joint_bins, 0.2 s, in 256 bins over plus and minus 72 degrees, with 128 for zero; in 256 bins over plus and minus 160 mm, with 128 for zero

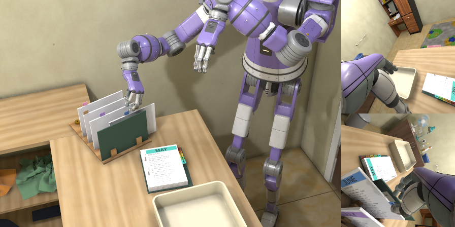R joints 32 40 9 92 64 -80 -75, 509 -379 191, 40 -20 -90, 44 90 0, 19, tips 14 30 125, 24 64 126, 6 64 126, -10 40 65. L joints 106 4 -57 91 51 -115 67, 481 -66 475, 0 0 -100, -100 0 0, 96, tips 15 12 123, 21 -106 124, 4 -106 125, -13 -107 122. Torso joints 511. Base. Camera 1766 554 1378, -67 -40 -62, -49 87 -4

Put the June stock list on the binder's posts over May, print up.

114 126 136 146 126 129 133 52 128 128 128 128 128 128 128 128 128 128 128 128 128 128 128 128 128 128 128 255 128 128 128 128 128 128 128 128 128 128 128 128 128 128 128 128
